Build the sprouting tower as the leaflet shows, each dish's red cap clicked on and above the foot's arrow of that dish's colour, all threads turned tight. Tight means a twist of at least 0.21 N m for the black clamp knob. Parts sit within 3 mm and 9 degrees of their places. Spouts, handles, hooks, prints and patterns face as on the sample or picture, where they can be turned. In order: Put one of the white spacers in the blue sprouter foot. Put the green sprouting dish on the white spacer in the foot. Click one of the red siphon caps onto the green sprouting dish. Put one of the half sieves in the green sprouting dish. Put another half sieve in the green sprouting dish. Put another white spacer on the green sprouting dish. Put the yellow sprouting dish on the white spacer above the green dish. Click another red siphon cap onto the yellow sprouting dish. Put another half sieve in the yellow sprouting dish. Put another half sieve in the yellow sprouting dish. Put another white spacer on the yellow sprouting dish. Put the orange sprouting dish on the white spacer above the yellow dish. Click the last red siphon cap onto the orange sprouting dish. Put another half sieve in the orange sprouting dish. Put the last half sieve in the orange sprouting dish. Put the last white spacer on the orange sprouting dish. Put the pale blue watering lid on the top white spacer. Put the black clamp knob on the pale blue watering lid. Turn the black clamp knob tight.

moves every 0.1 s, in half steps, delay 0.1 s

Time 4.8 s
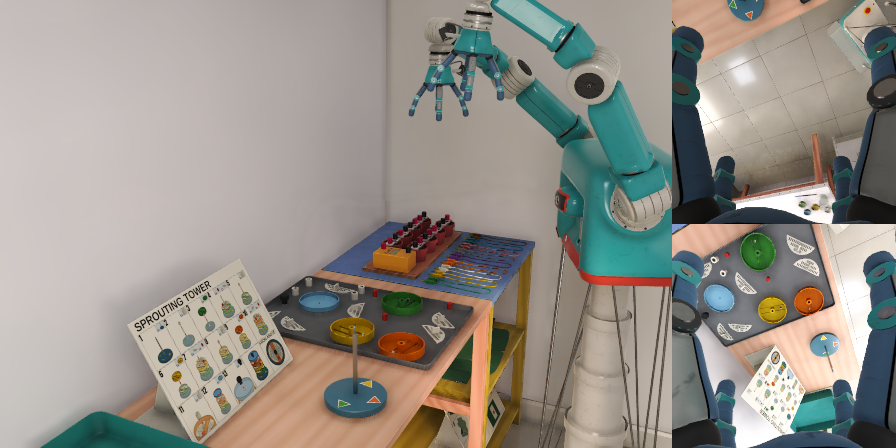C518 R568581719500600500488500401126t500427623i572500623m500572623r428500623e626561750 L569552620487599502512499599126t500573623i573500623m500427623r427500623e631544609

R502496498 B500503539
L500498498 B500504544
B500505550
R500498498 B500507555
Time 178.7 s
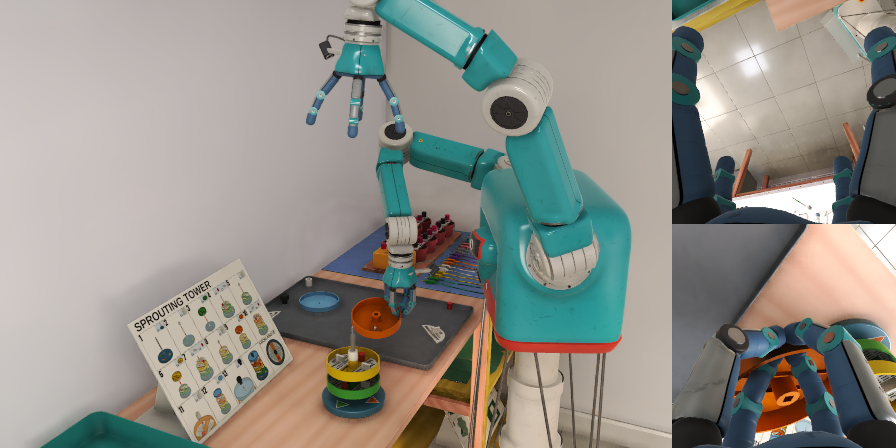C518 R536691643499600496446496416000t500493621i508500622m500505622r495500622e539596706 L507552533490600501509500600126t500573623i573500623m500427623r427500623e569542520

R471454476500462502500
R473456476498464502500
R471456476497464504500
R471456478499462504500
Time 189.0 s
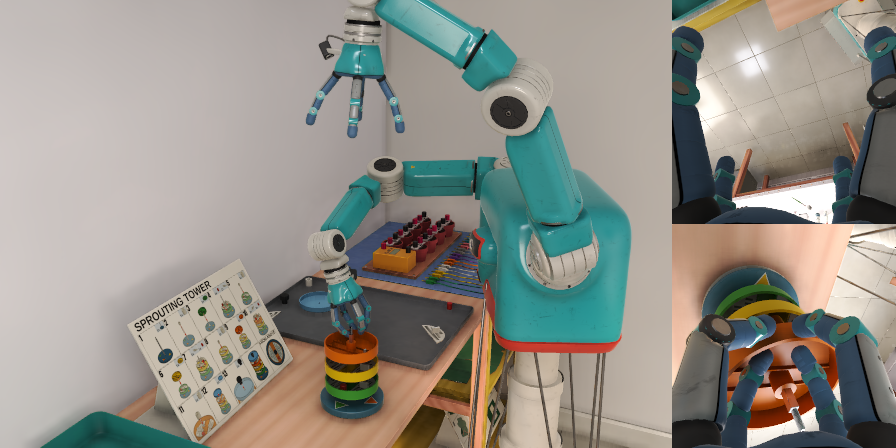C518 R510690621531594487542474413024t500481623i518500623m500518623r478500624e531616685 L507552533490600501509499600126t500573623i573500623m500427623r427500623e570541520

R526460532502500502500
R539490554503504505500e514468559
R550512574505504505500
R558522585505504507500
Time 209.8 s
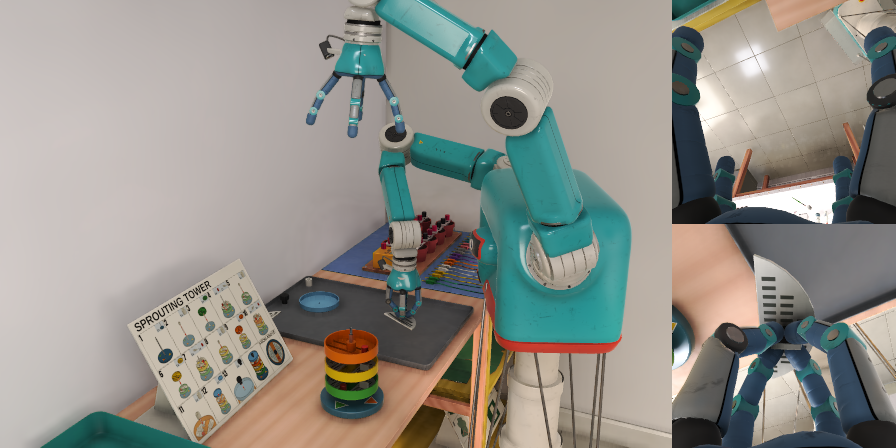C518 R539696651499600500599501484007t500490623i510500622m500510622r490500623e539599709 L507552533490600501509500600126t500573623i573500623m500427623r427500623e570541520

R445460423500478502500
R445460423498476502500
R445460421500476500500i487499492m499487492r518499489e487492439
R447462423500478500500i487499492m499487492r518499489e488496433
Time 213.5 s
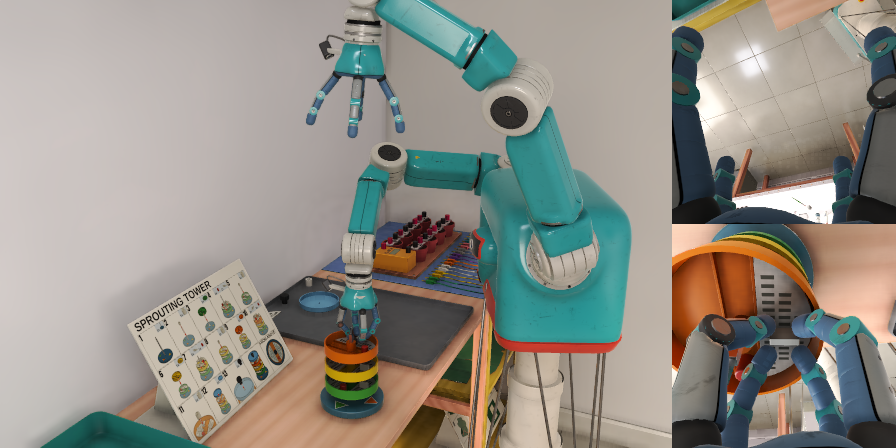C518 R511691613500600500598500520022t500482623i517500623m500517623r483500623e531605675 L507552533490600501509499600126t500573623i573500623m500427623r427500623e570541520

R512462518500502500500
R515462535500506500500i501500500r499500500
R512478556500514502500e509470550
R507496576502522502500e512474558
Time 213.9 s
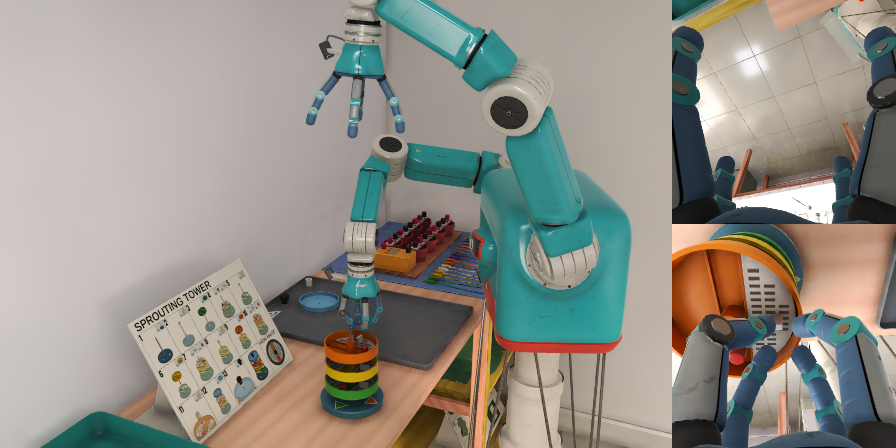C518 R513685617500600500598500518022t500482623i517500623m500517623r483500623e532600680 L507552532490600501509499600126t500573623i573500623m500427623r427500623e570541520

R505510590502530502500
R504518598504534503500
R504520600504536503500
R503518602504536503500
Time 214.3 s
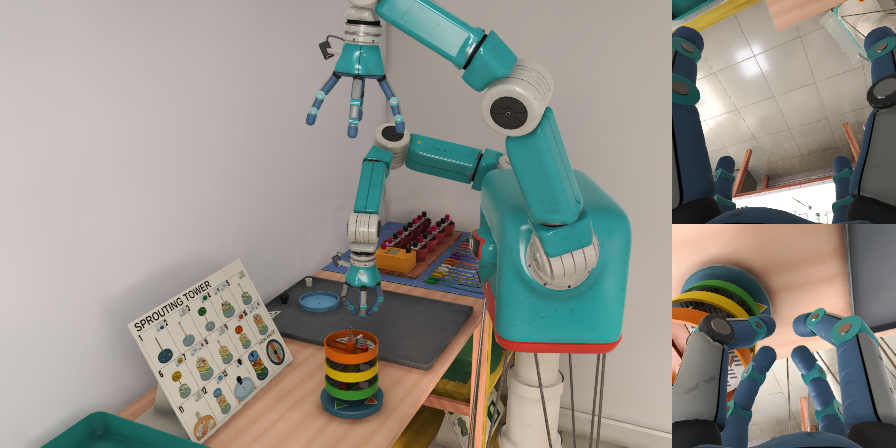C518 R514686636498600502600502498022t500482623i518500623m500517623r482500623e535597695 L507552533490600501509499600126t500573623i573500623m500427623r427500623e569541520

R505518604501536504500e528492569
R505520604501536504500e531494565
R503518602503534505500
R503518602503534505500
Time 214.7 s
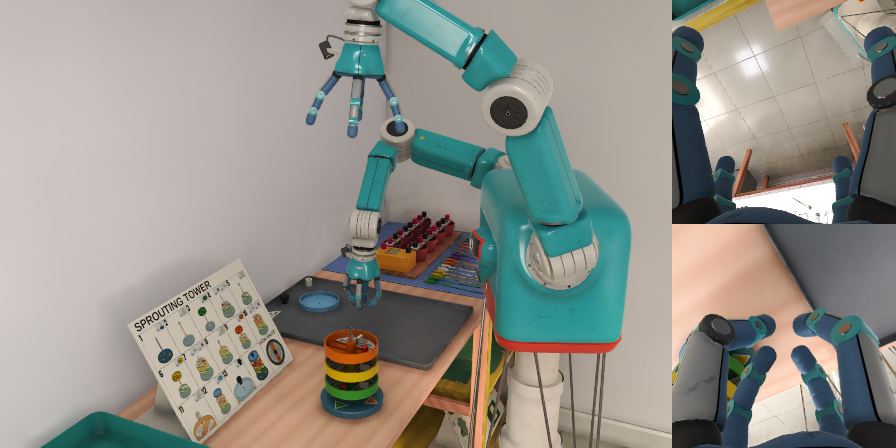C518 R514691658496600504595505471022t500482623i518500623m500517623r482500623e541596710 L507552533490600501509499600126t500573623i573500623m500427623r427500623e569541520

R503518602501536504500
R503518602501536504500
R503518602503536507500
R503518602503536507500e543502549
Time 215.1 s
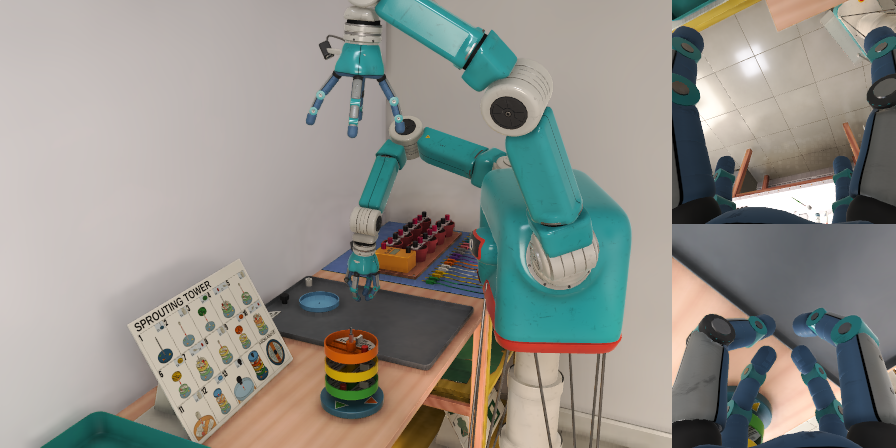C518 R515696680494600507584509446022t500482623i518500623m500517623r482500623e550597725 L507552533490600501509499600126t500573623i573500623m500427623r427500623e569542520

R503518602501534506500e542502543
R502518599501534506500
R503520604501536506500
R503518604501536506500
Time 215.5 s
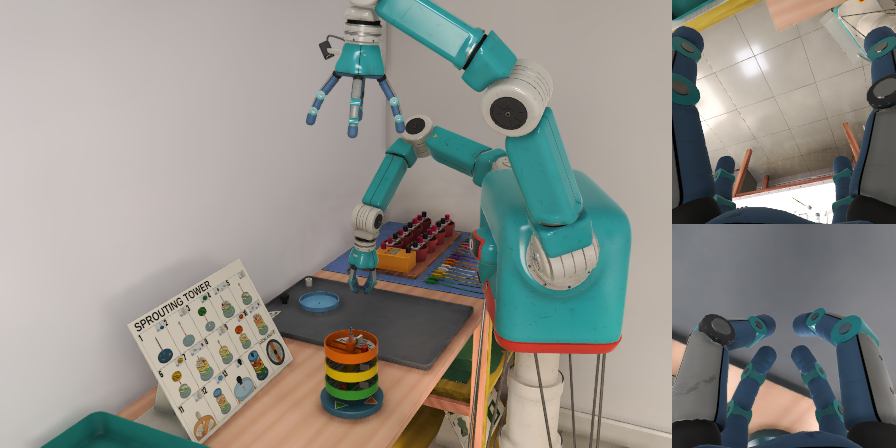C518 R515700703492599510566513426022t500482623i518500623m500517623r482500623e560599734 L507552533490600501509499600126t500573623i573500623m500427623r427500623e569542520

R503518602501534506500
R504518598501534508500
R503514587501530508500e526508518
R502510571501524506500
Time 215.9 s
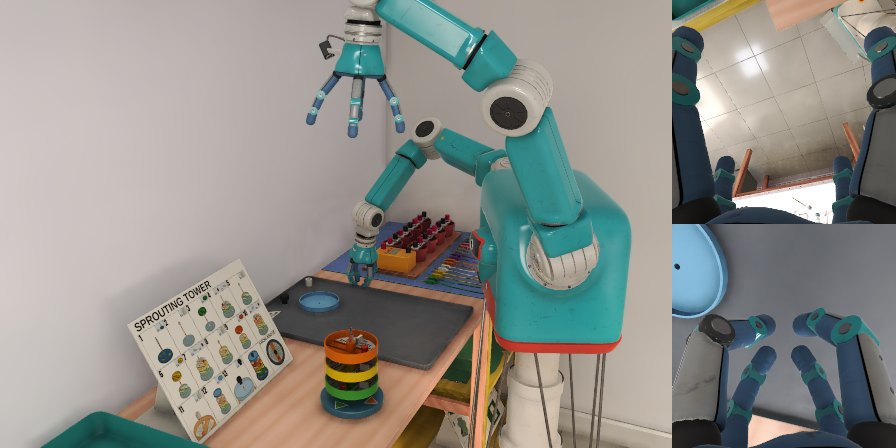C518 R516705725490599513544516412022t500482623i518500623m500517623r482500623e569602742 L507552533490600501509499600126t500573623i573500623m500427623r427500623e569542520

R501506549501518504500
R502504529500510502500
R502500512
R501498504500502500500
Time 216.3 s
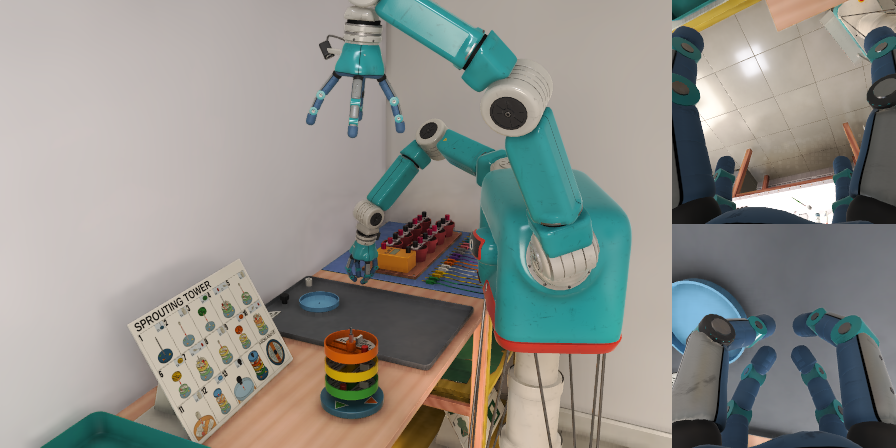C518 R516707737489598515531517406022t500482623i518500623m500517623r482500623e571603744 L507552533490600501509499600126t500573623i573500623m500427623r427500623e569542520

hold
hold
B500500501
B500500508
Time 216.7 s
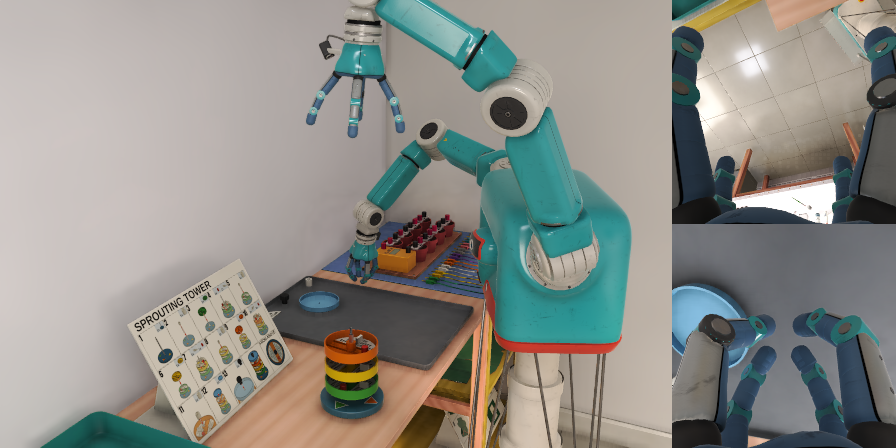C518 R516707737489598515530517406022t500482623i518500623m500517623r482500623e572603744 L507552533490600501509499600126t500573623i573500623m500427623r427500623e569542521

B500500521
R500496498 L504498499 B500500537
R501496496 B500501549
R498498498 L503498496 B500503559
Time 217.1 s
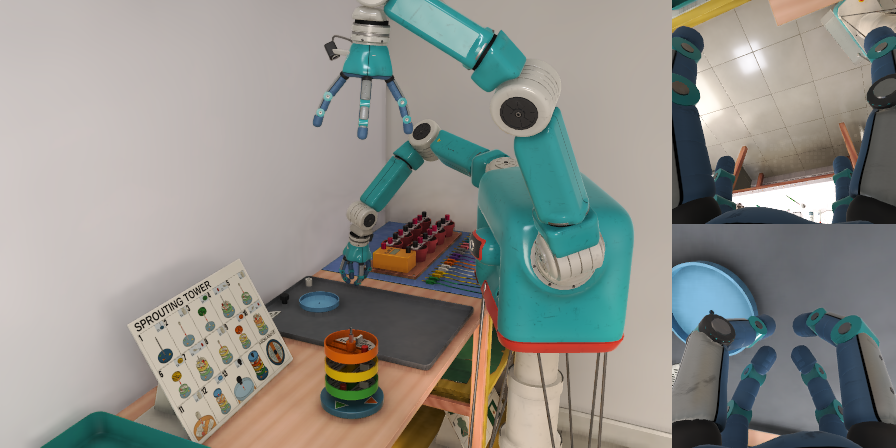C518 R509707732489598514535517408022t500482623i518500623m500517623r482500623e564603742 L511552528490600501504500600126t500573623i573500623m500427623r427500623e574542519

R496500499500498500500 B500504567
R498498498 B500505572
L502498500 B500508572
B500510569
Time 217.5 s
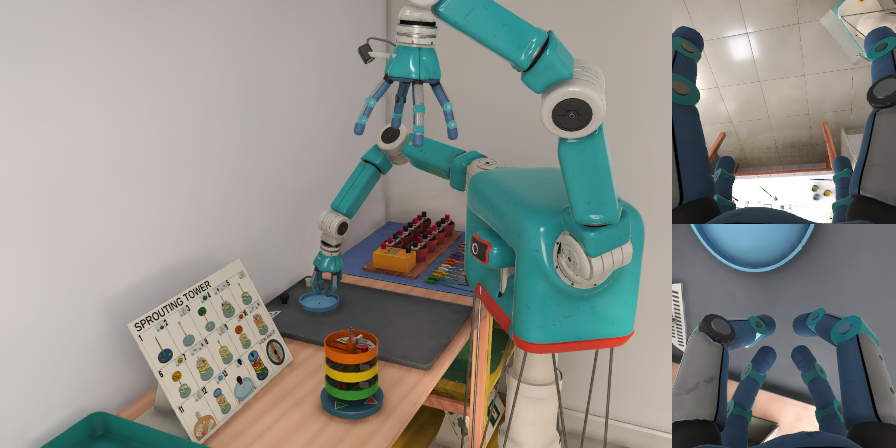C518 R486707712486598511552517417022t500482623i518500623m500517623r482500623e539603732 L528552511490600499485499599126t500573623i573500623m500427623r427500623e592542515

B500512563
B501514554
B501516542
R500498502 L498498500 B501517526
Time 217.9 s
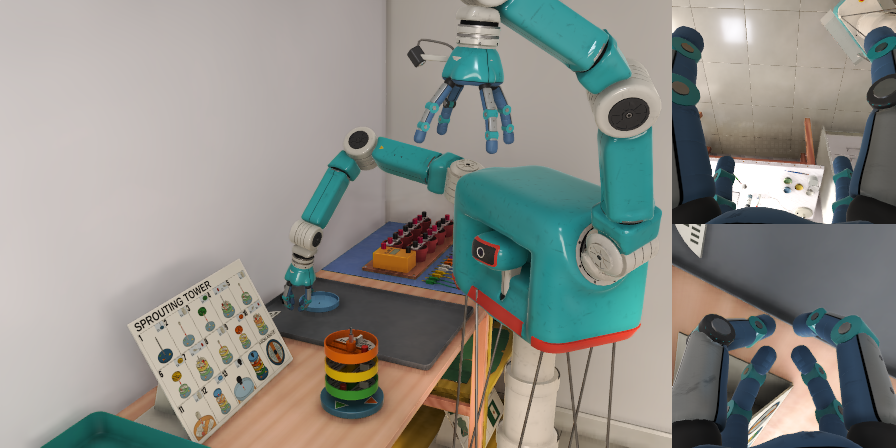C518 R468707687484598509567517428022t500482623i518500623m500517623r482500623e516603717 L547552499490599497466499594126t500573623i573500623m500427623r427500623e609542514

L498498502 B500519511
R503498505
hold
hold
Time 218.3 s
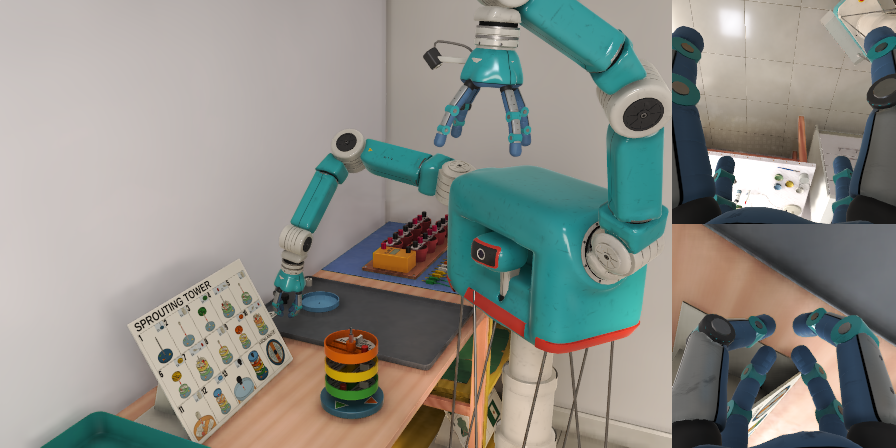C518 R464707681484598508571517432022t500482623i518500623m500517623r482500623e510603713 L551552496491600497462499592126t500573623i573500623m500427623r427500623e613542515

R500498500500502500500
R500498500
hold
hold
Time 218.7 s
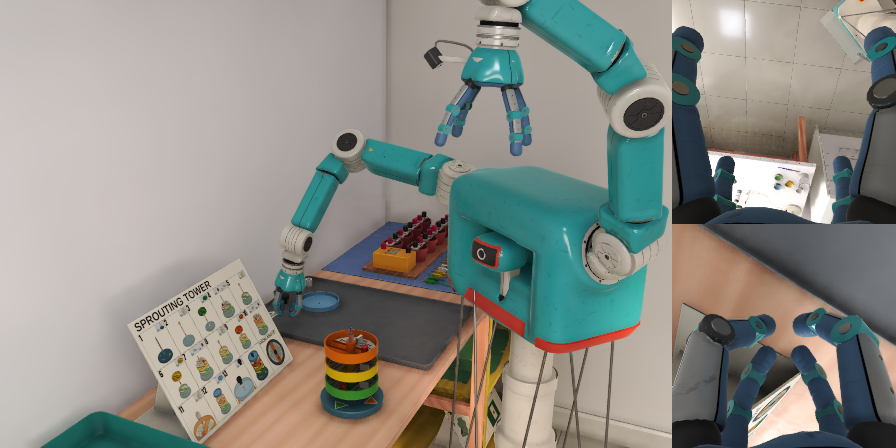C518 R464707681484598508570517431022t500482623i518500623m500517623r482500623e510603713 L552552496491600497462499592126t500573623i573500623m500427623r427500623e613542515

hold
hold
R497500508500504500500 B500500500
R493502519500508502500
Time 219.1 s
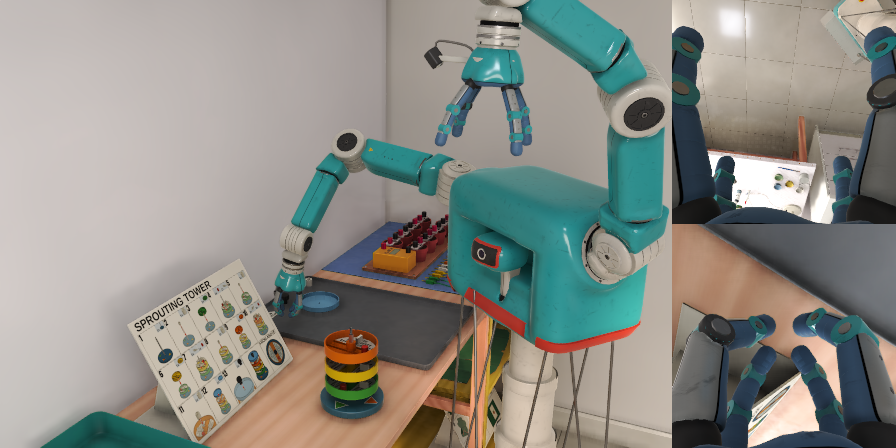C518 R464707681484598508570517431022t500482623i518500623m500517623r482500623e510603713 L552552496491600497462500592126t500573623i573500623m500427623r427500623e613542515

R485506536497512504500
R476508555497520504500
R467512570497526506500
R462516579497530508500
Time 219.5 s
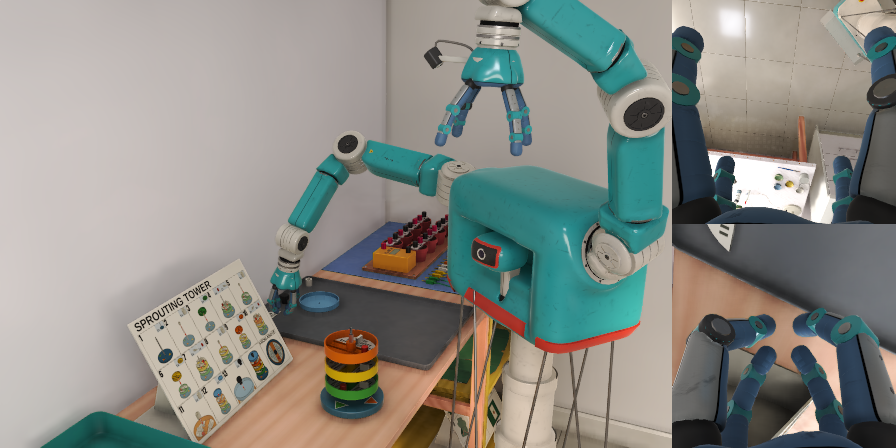C518 R459709690483598509561518422022t500482623i518500623m500517623r482500623e511605715 L552552496491600497462499592126t500573623i573500623m500427623r427500623e613542514

R461518583495532507500
R461516583495532507500e501524506
R465514576497528508500e496524499
R471510558497522506500
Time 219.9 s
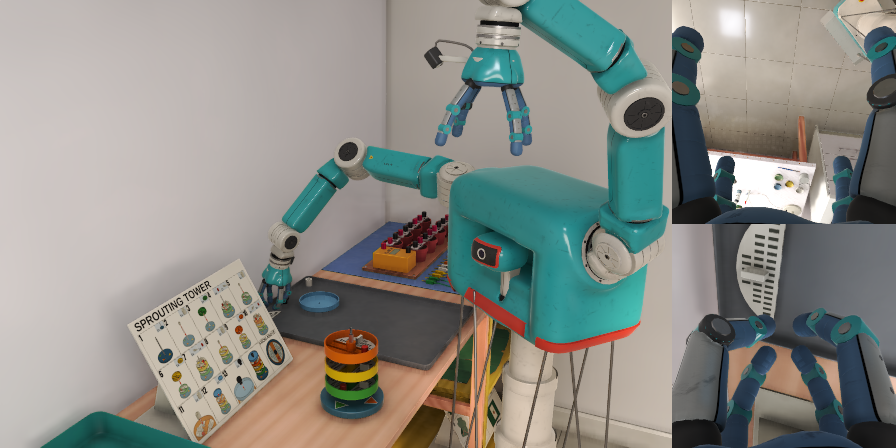C518 R451714708480597510540517410022t500482623i518500623m500517623r482500623e512610718 L552552496491600497462499592126t500573623i573500623m500427623r427500623e613542515

R482506542497516504500
R490502525498510502500
R497500510500504502500
hold
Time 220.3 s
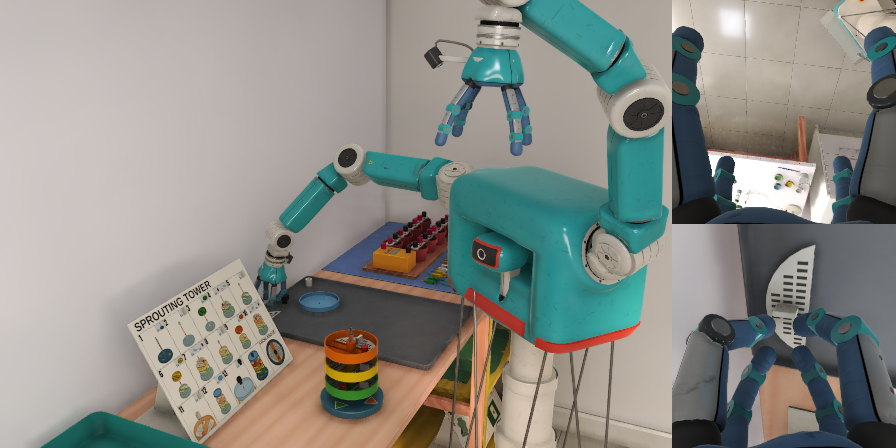C518 R447716716479597510529517406022t500482623i518500623m500517623r482500623e512614718 L552552496491600497462499592126t500573623i573500623m500427623r427500623e613542515

hold
hold
R498510502
R495524503
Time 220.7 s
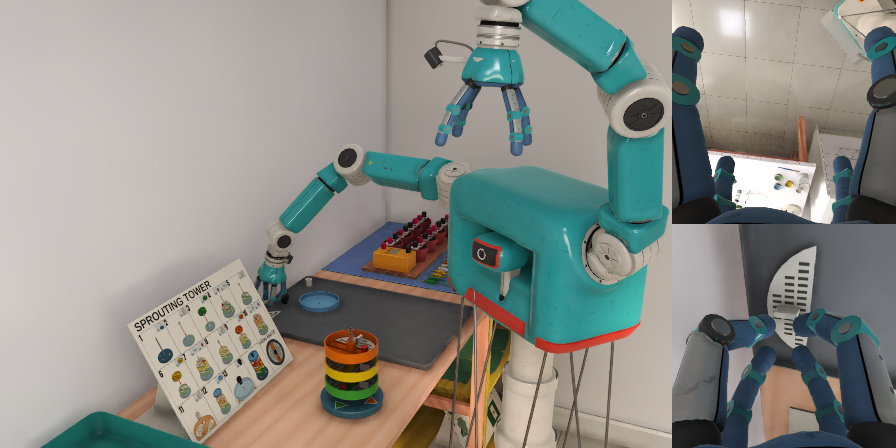C518 R447716716478597511529517406022t500482623i518500623m500517623r482500623e512614718 L552552496491600497462499592126t500573623i573500623m500427623r427500623e613542515

R493534503
R492536503
R493530505
R495522503
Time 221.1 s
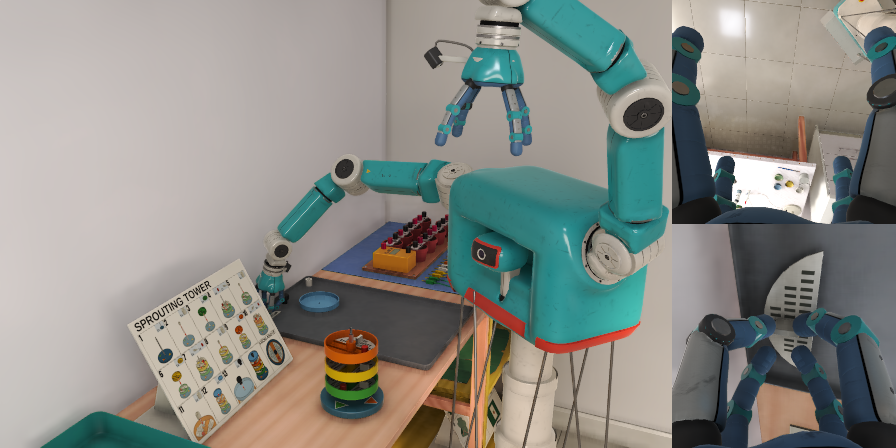C518 R445724717479597511529517406022t500482623i518500623m500517623r482500623e510621715 L552552496491600497462499592126t500573623i573500623m500427623r427500623e613542515

R498512502
hold
hold
Rt500504500i496500500m500496500r503500500
Rt500505500i495500500m500495500r504500500
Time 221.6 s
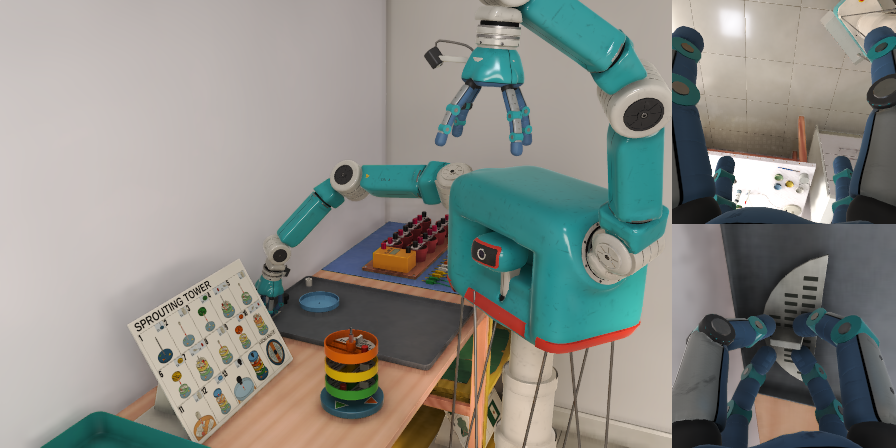C518 R444726717478597511529517406022t500482623i518500623m500517623r482500623e509625714 L552552496491600497462499592126t500573623i573500623m500427623r427500623e613542515

Rt500505500m500495500r504500500
Rt500505500i495500500m500495500r504500500
Rt500505500i495500500m500495500r504500500
Rt500505500i495500500m500494500r505500500
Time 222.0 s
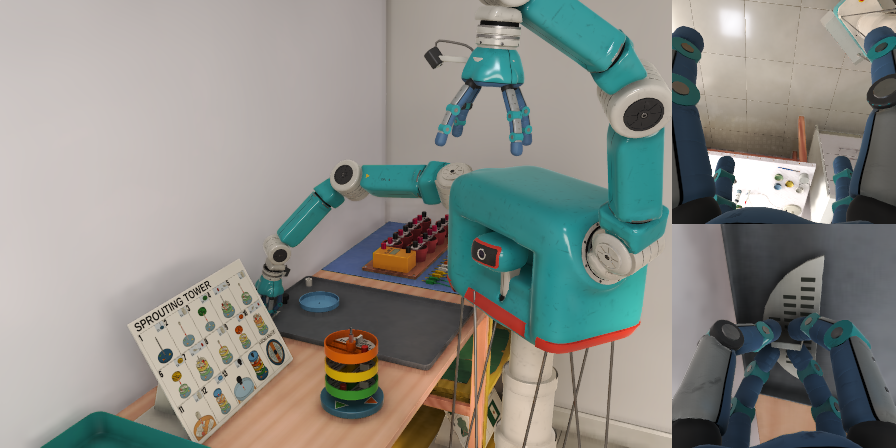C518 R444726717478597511529517406011t500488623i513500623m500512624r486500623e509624714 L552552496491600497462499592126t500573623i573500623m500427623r427500623e613542515

Rt500502499i496500498m500496498r503500499
Rt500506496i491500495m500490494r509500495
Rt500510493i485500490m500484489r515500491
Rt500511493i484500490m500483489r515500490
Ri485500491r514500492
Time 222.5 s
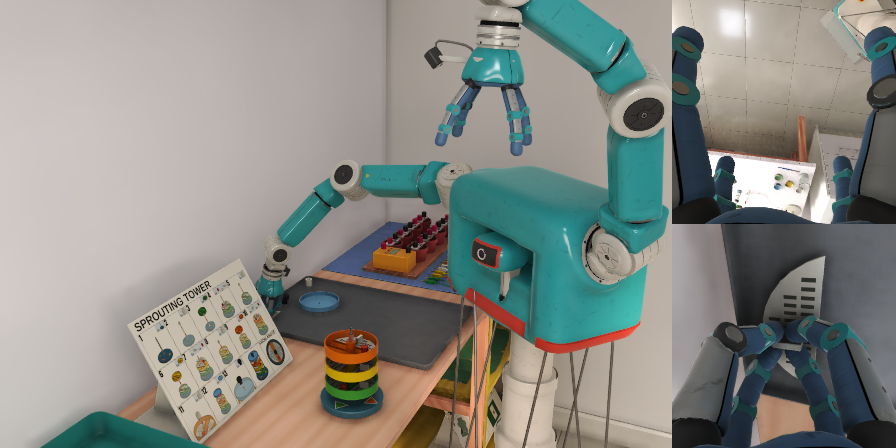C518 R444726717478597511529517406007t500490623i511500623m500510623r489500623e509624714 L552552496491600497462499592126t500573623i573500623m500427623r427500623e613542515

Ri486500492m500485491
hold
hold
R502482500
R502466498
